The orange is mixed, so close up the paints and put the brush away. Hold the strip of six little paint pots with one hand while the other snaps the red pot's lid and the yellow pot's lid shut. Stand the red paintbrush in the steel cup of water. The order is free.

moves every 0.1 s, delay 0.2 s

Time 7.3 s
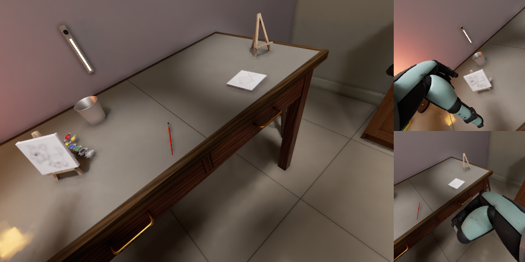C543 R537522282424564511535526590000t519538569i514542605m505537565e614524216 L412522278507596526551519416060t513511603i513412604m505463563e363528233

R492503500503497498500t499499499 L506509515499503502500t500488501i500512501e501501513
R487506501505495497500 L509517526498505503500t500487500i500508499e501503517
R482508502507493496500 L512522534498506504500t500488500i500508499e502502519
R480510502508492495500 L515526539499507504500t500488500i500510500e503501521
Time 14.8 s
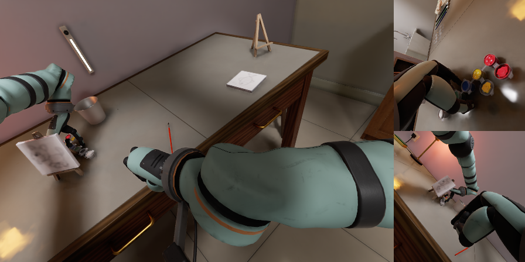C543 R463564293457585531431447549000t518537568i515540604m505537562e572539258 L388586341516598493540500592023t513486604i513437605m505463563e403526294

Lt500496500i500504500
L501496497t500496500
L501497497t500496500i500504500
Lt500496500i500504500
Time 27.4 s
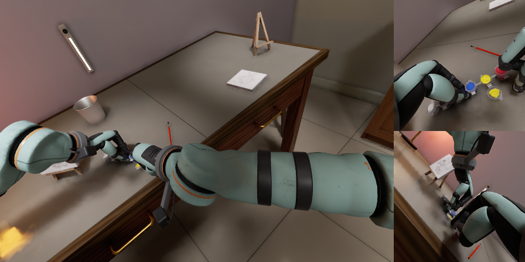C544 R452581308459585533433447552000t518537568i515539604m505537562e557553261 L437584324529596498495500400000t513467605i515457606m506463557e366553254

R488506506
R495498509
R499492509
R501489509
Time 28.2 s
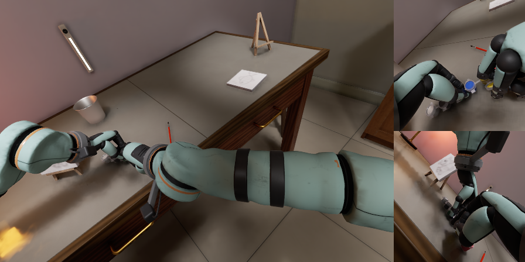C544 R448581315459585533433447553000t518537568i515539604m505537562e550550262 L437584324529596498495500400000t514466605i515457606m506463557e366553254

R502497512
R502499510
R501500505
R501499501
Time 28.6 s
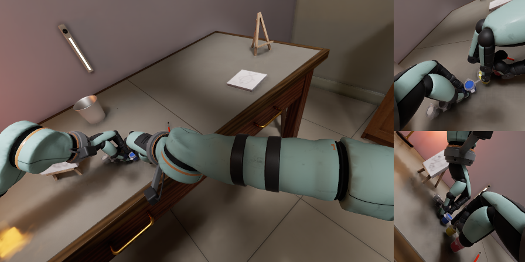C544 R449580321459585533433447553000t518537568i515539604m505537562e548546262 L437585324529596498495500400000t514466605i515457606m506463557e366553254

hold
hold
hold
hold
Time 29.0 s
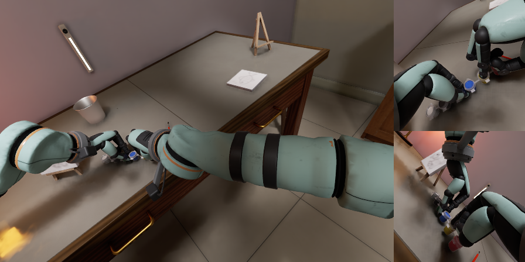C544 R449580322459585533433447552000t518537568i515539604m505537562e548546262 L437584324529596498495500400000t514466605i515457606m506463557e366553254

hold
R500498498
hold
hold
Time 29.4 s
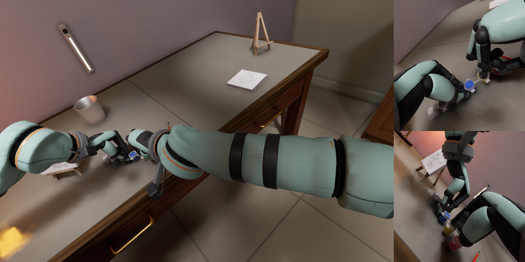C544 R449580321459585533433447552000t518537568i515539604m505537562e548546262 L437585324529596498495500400000t514466605i515457606m506463557e366553254

R501501500
R502504502
R502506501
R501508499
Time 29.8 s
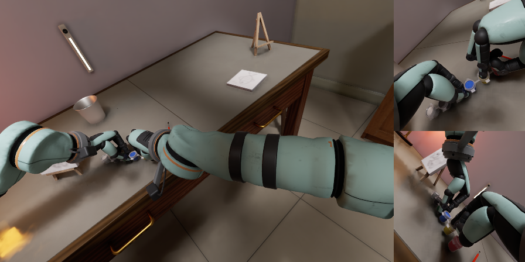C544 R449581322459585533433447553000t518537568i515539604m505537562e548547262 L437585324529596498495500400000t514466605i515457606m506463557e366553254

R501509499
R501511499
R500513500i500499500
R500515501
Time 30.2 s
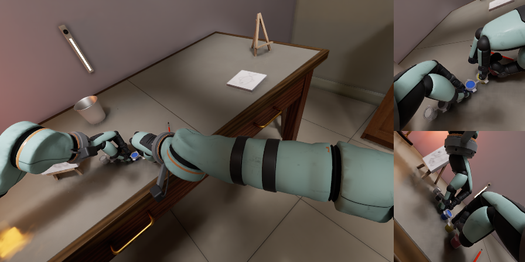C543 R449583323458584534434446552000t518537568i514543606m505537562e548550263 L437585325529596498495500400000t515466605i515456606m506463557e366554255

R500515501i501495499 Lt499494498i500505498
R499513501i502491498
R498508501i502487497
R498501501i502486496
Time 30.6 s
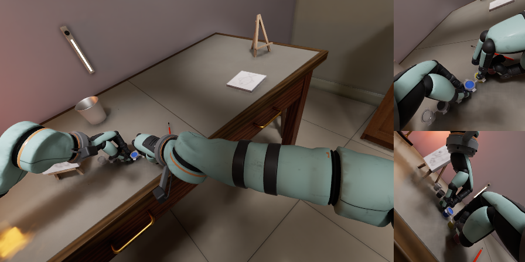C543 R449584323457584534434445552000t518537568i513551607m505537562e548551263 L437585325529596499495500400000t514466605i514456606m506463557e366554255

R499493500i502485496
R501485498i502490497
R510482494i501493497
R519482489i500498499
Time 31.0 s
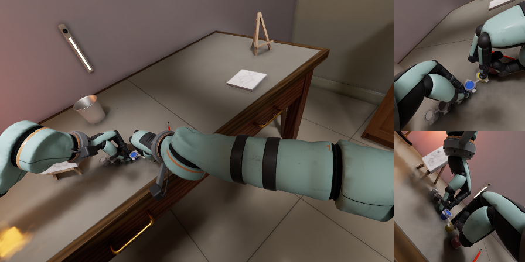C544 R449580322458585533433447552000t518537567i515537604m505537562e548546262 L437585324529596498495500400000t514467605i514458605m506463557e366553254

R525485487i499503501
R525489487i499505502
R520493490
R513495493i500501500
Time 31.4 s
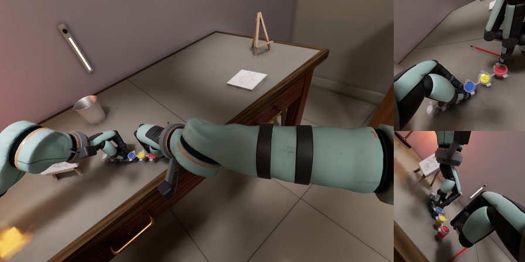C544 R459574318459585533434447552000t518537568i515538604m505537562e559543261 L437584324529596498495500400000t513466605i514459605m506463557e366553254

R506497496i500501500
hold
R501499498i500500501
Ri500498500
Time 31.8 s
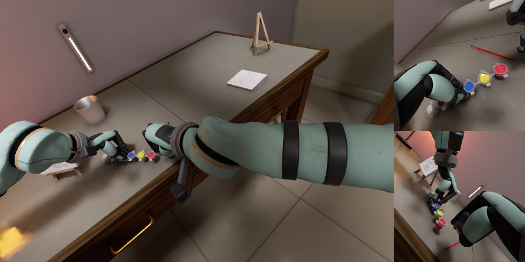C544 R462573317459585533433447552000t518537567i515540604m505537562e563542260 L437584324529596498495500400000t513466605i514459605m506463557e366553254

Ri500499500
hold
R500499499i500501500
R496500500 L500500499
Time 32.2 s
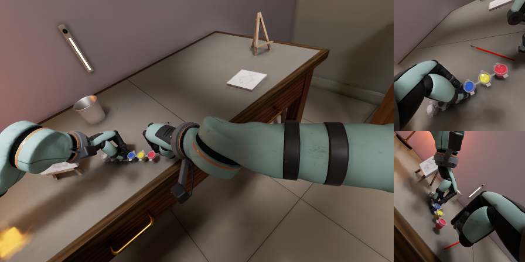C544 R462573316459585533433447552000t518537567i515540604m505537562e563542260 L437584324529596498495500400000t513466605i514459605m506463557e366553254

R491501501 L500502499
R484502504 L500502499
R479504506i500501501
R479505505
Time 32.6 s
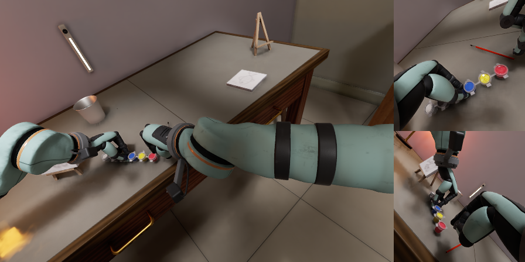C544 R458575318459585533433447553000t518537568i515538604m505537562e559543261 L437586324529596498495500400000t513466605i514459605m506463557e366554254

R482505504
R486505503i499502501
R490504502
R495502500
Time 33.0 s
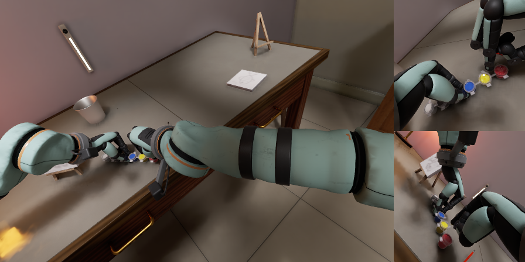C544 R450577321459585533433447553000t518537567i515540604m505537562e550544262 L437586324529596498495500400000t513466605i514459605m506463557e366554254

hold
hold
hold
hold
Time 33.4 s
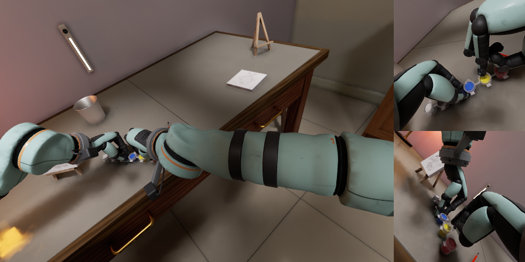C544 R449578321459585533433447552000t518537567i514540604m505537562e548545262 L437586324529596498495500400000t513466605i514459605m506463557e366554254

R501503499
R501507500
R501509500
R501509499
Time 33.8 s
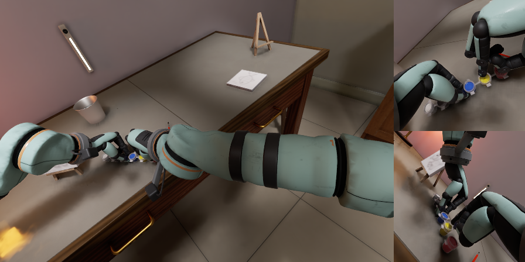C544 R449580321459585533433447553000t518537567i514540604m505537562e548546262 L437586324529596498495500400000t513466605i514458605m506463557e366554254

R501509499
R500511499i500499500
R500514499
R500517500i501496499
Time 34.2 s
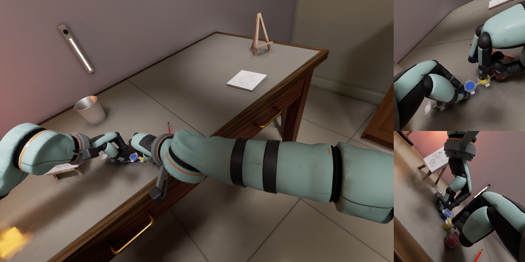C543 R449583322458584534434446552000t518537567i514544606m505537562e548550263 L437586325529596498495500400000t512466605i514458605m506463557e366554255

R499515501i501493498
Ri502490497
Ri502488497
Ri502486496
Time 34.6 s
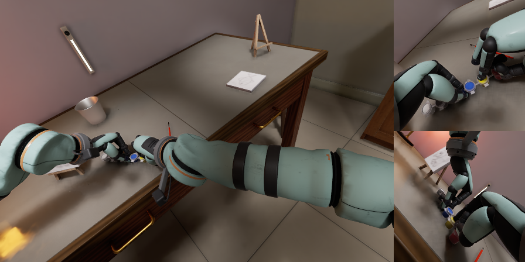C543 R449584322457584534434445552000t518537567i513549607m505537562e548552263 L437586325529596498495500400000t512466605i514457605m506463557e365554255

Ri503484495
Ri503484495
R498511502i503483495
R498506501i503482494
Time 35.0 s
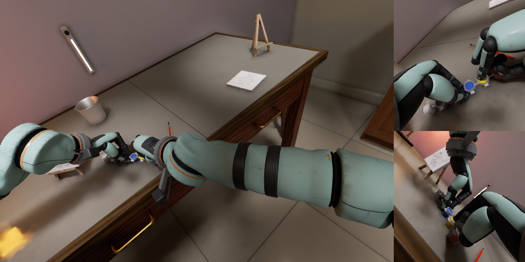C543 R449584322457584534434445551000t518537567i513549607m505537562e548552263 L437586325529596498495500400000t512466605i514457605m506463557e365554255

R498499501i502482494
R500490500e498489501
R502484500i501488495e500486500
R505482501i502490495e502484500
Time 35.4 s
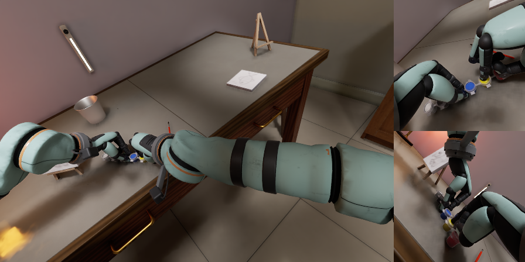C544 R449582322458585533434447552000t518537567i515537603m505537562e548548262 L437586325529596498495500400000t512466605i514458605m506463557e366553254

R505486501i499502501e502488500
R503492500i498506502
R502497499i499503501
Ri500501501
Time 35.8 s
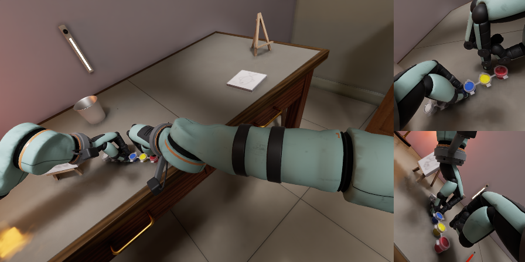C544 R450577323459585533433447553000t518537568i515536603m505537562e549544262 L437586324529596498495500400000t512466605i514458605m506463557e366554254

Ri500502501
Ri500501501
Ri499503501
R500500498
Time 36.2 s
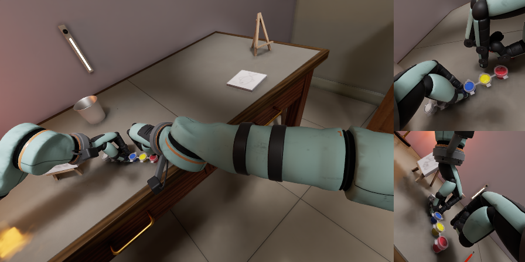C544 R451577323459585533433447552000t518537568i515538604m505537562e549544262 L437586324529596498495500400000t512466605i514458605m506463557e366554254

hold
R501500498
hold
hold
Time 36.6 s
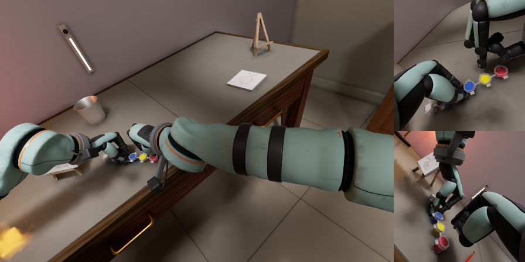C544 R451577323459585533433447552000t518537567i514540605m505537562e549544262 L437586324529596498495500400000t512466605i514458605m506463557e366554254

hold
hold
hold
hold
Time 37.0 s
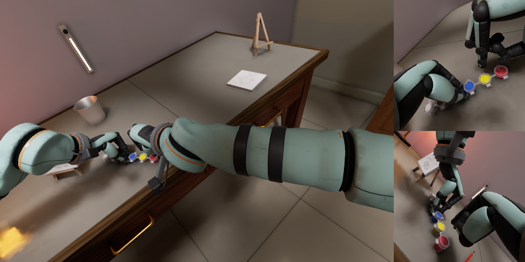C544 R451577323459585533433447552000t518537567i514540605m505537562e549544262 L437586324529596498495500400000t512466605i514458605m506463557e366554254

hold
R506496499500502500500
R514493500500504500500
R526489501500507500500 L500498499500497500500
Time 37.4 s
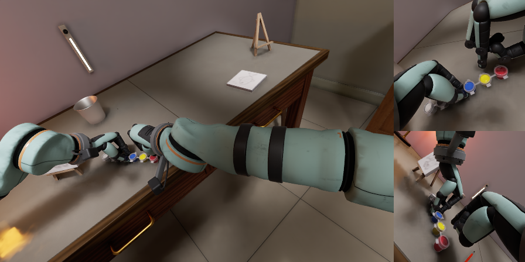C544 R452577323459585534434447553000t518537567i514540605m505537562e550544262 L437586324529596498495500400000t512466605i514458605m506463557e366554254

R537485503500511500500 L499497500500493500500
R545482504500513500500 L499496500500489501500
R548481504500514500500 L498496501500485501500
R548480504500514500500 L498497501500482501500
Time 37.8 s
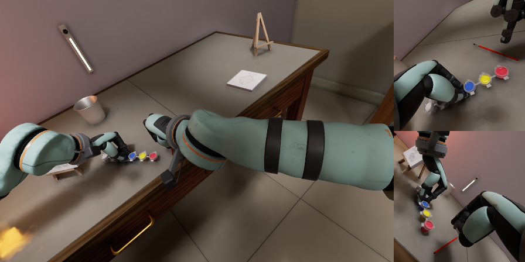C544 R467571325464585539443447563000t518537567i514540605m505537562e562543260 L436585325529596501505500400000t512466605i514458605m506463557e366552255

R548480505500514500500 L498498501500482502500
R549480505500514499500 L498498502500482502500
R549480505500515499500 L497498502500482501500
R548480505500515500500 L497498502500482501500t502494498i500502499
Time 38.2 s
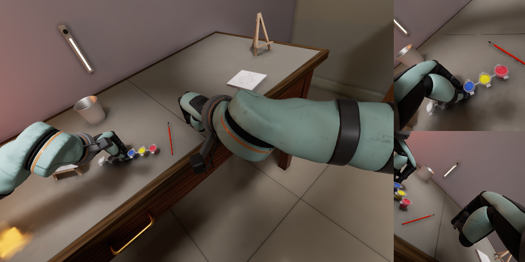C544 R488563327474585546458447573000t518537567i514540605m505537562e576538256 L435585326526596508532500405000t512466605i514458605m506463557e368547260

R548480505500514500500 L498498501499482502500
R549480505500514499500 L498498501499481502500
R548480505500515500500 L498498502500482501500
R545481505500514500500 L498498502499482501500t501494498i501503499
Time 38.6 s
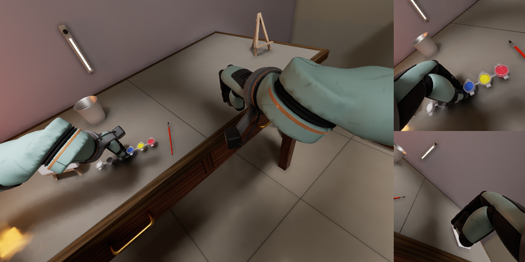C544 R510555330484585551475447581000t518537567i514540605m505537562e587531250 L434585328521597514557500418000t512466605i514458605m506463557e371539267

R540483504500512500500 L498498502499482501500
R529487503500509500500 L498498502499482502500
R518491501500506499500 L498497501499482502500i500502499
R509495500 L497497501499482501500
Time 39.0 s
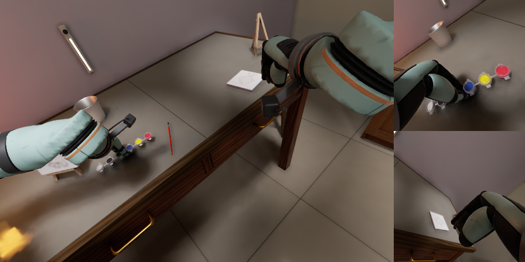C544 R527548332493585553490447584000t518537567i514540605m505537562e593526244 L433586329515597518577500437000t512466605i515459605m506463557e378530275

L497498501498482501500
R500498499500500500500 L497498502498482501500
L497497502499482501500
L497497502499482500500t501492499i500504499
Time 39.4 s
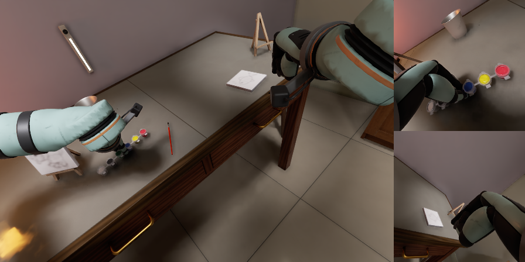C544 R530547333495585552491447585000t518537567i514540605m505537562e593525244 L431585331508598519592500461000t512466605i514459605m506463557e386520280

L496497502498482500500
L495498502498482500500
L495498502499482500500
L495497503499482501500i501505498
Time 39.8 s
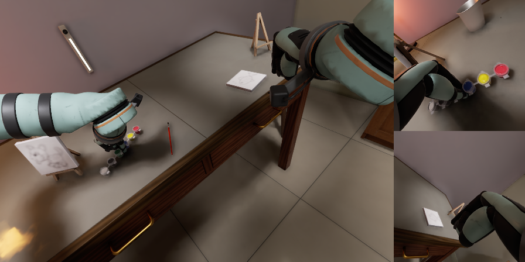C544 R529547333495585552491447585000t518537567i514540605m505537562e593525244 L429585332503598518599499488000t511465605i514457605m506463557e394515284

L494497503499482501500
L494498503499482500500e512500508
L494498503499482500500
L493498503499482500500
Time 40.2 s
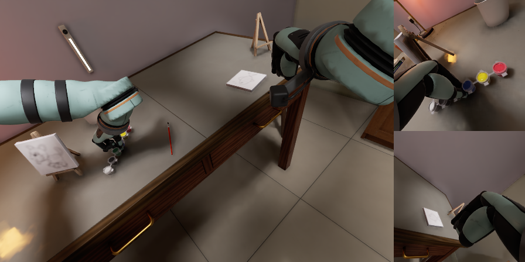C544 R529547332495585552491447585000t518537567i514540605m505537562e593525244 L427585334498599516599500516000t512464605i514457605m506463557e399513287

L492497504499482500500i501506498
L492497504499482500500
L491498504499482499500
L491498504499482499500
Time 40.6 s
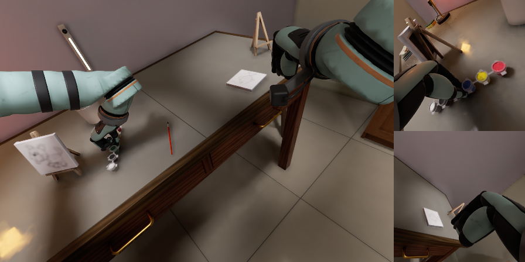C544 R529547332495585552491447585000t518537567i514540605m505537562e593525244 L423585336494599513590500543000t512464605i514457605m506463557e403513289

L490497504499482499500
L488497505499482499500
L487498505499482499500
L486498506499483498500
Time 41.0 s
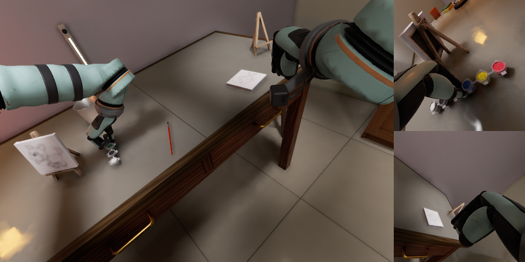C544 R529547332495585552491447585000t518537567i514540605m505537562e593525244 L418585339493599509575500566000t512464605i514457605m506463557e406514291

L484497506498483497500e507510508
L480497507498483497500e506512508
L478498507498483496500
R500498498 L475498508498486496500
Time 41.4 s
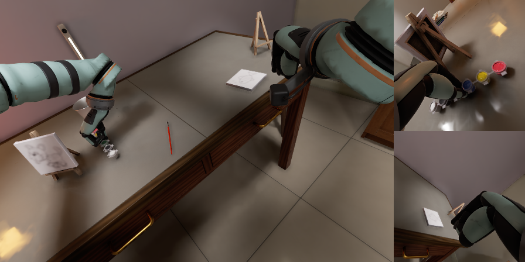C544 R529547332495585552491447585000t518537567i514540605m505537562e593525243 L411585342495600504555500584000t512464605i514457605m506463557e407517293

L472498507498490496500
L475497506499495497500
L478497504499498498500
L479498500499499497500
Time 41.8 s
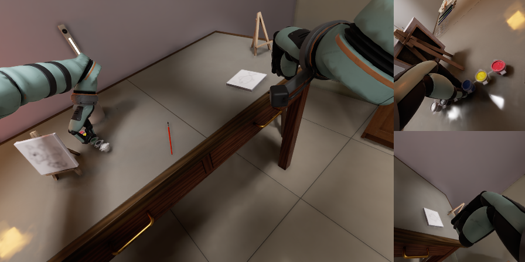C544 R529547332495585552491447585000t518537567i514540605m505537562e593525243 L400585346501600500540500592000t512464605i514457605m506463557e410522296

L481499497499500496500
L486499494499500497500
L491499494499500498500
L496499495
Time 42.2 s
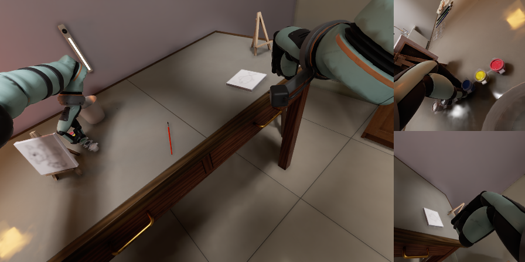C544 R529547332495585552491447585000t518537567i514540605m505537562e593525243 L392585346507600498539500592000t512464605i514457605m506463557e410526297

hold
L501498497500500500500
Lt501494498
hold
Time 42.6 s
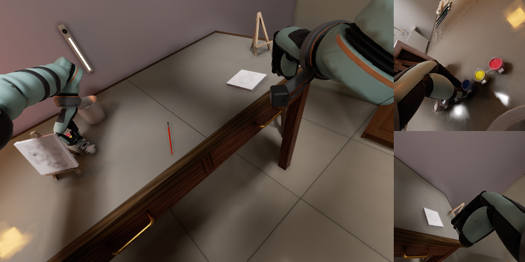C544 R529547332495585552491447585000t518537567i514540605m505537562e593525244 L391586346508600497539500592000t512464605i514457605m506463557e410527297

hold
hold
L501498496
R500497499 L501498495
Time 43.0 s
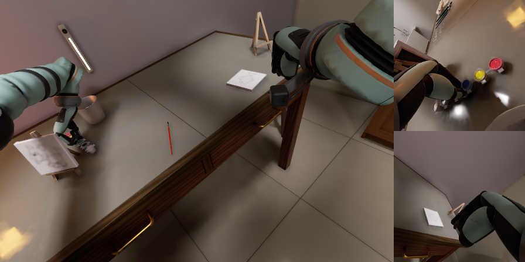C544 R529547332495585552491447585000t518537567i514540605m505537562e593525243 L391586346508600497539500592000t512464605i514457605m506463557e410527297

hold
hold
hold
hold
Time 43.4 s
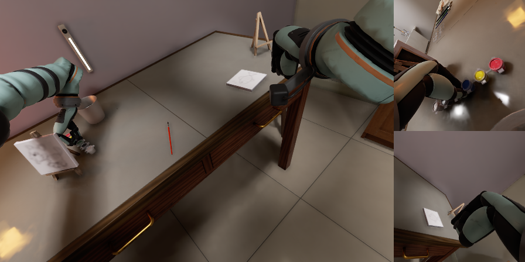C544 R529547332495585552491447585000t518537567i514540605m505537562e593525244 L391586345508600497539500592000t512464605i514457605m506463557e409526297

hold
hold
hold
hold
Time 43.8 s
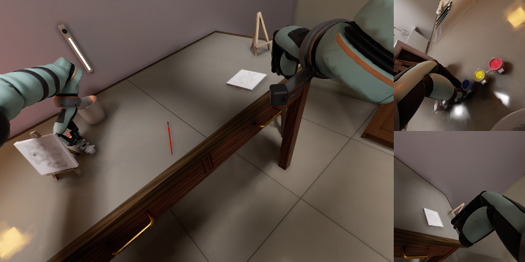C544 R529547332495585552491447585000t518537567i514540605m505537562e593525244 L391586345508600497539500592000t512464605i514457605m506463557e409526297

L501498497501500503500t501496499i501505499
L502498497502500505500t500499500i500501500
L502498497502500504500t500501500i500499500
L501498497t500501500
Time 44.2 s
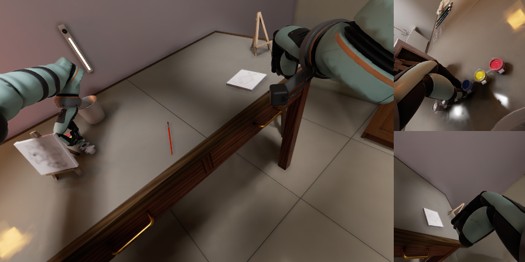C544 R529547332495585552491447585000t518537567i514540605m505537562e593525244 L391586345504600498539500592000t512465605i514456606m506463557e408525296

Lt500502500i499498500
Lt500502500i499496500
Lt501507499i499492500m500500501
L501497497t501514499i499487500m500500503
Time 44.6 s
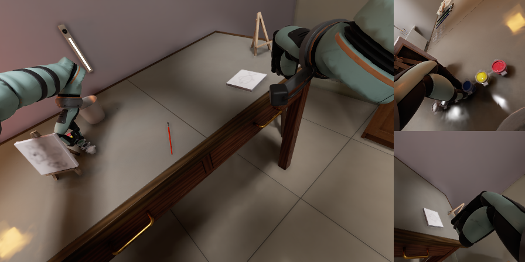C544 R529547332495585552491447585000t518537567i514540605m505537562e593525244 L391586345502600499539500592000t511467605i514456606m506463557e408524296

L501492497t501520497i499483499m500500504
L500486497t501514499m499501503
R501498498 L501479497t501506500m499500502
L504474497500499501500t500501501
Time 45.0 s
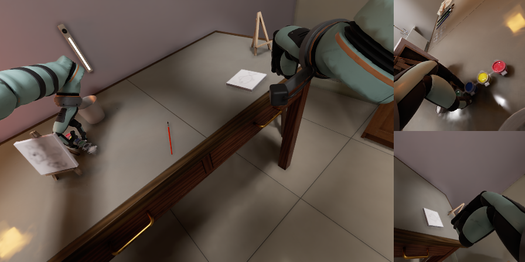C544 R529547332495585552491447585000t518537567i514540605m505537562e593525243 L391583345503600499539500592019t513483603i513440605m506463561e408523295

L512476496501496504500t500499501m500500501
L521482495502492508500
L527487495503489510500e508494502
L530489495503487510500e509497502
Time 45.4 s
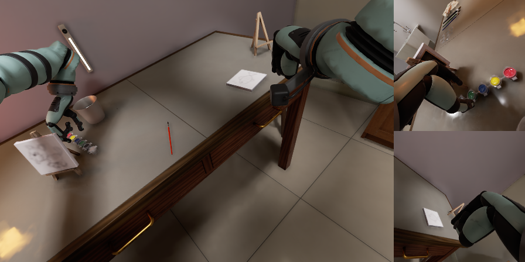C544 R529547332495585552491447585000t518537567i514540605m505537562e593525244 L396574345496600501534500594021t513484605i513437605m505464562e409517294

L528492494502487507500
L525494495501486503500
L523495496501485499500
L521496495501484496500
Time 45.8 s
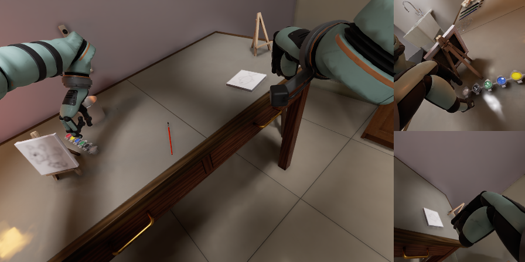C544 R529547332495585552491447585000t518537567i514540605m505537562e593525244 L407571344485599502514500599021t513484605i513437605m505464562e412515294

L520496495500484495500
L520496495500483495500
L521497495501483495500
L520498495501484495500
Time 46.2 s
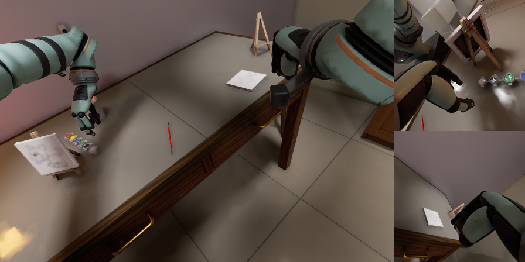C544 R529547332495585552491447585000t518537567i514540605m505537562e593525244 L417570342491600500489499599021t513484605i513437605m505464562e412516295

L520498495501484496500
L520497495501484496500
L517497495501486496500
L513497496500489496500
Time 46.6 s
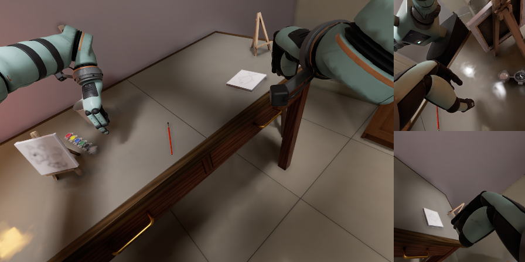C544 R529547332495585552491447585000t518537567i514540605m505537562e593525244 L426570341497600500465499594021t513484605i513437605m505464562e408518293

L507497497500494498500
hold
hold
hold
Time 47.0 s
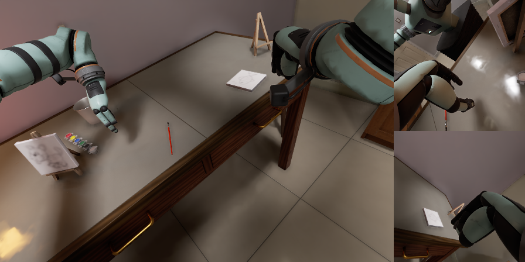C544 R529547332495585552491447585000t518537567i514540605m505537562e593525244 L429569341500600500456500590021t513484605i513437605m505464562e405518292

hold
hold
L500499499
hold
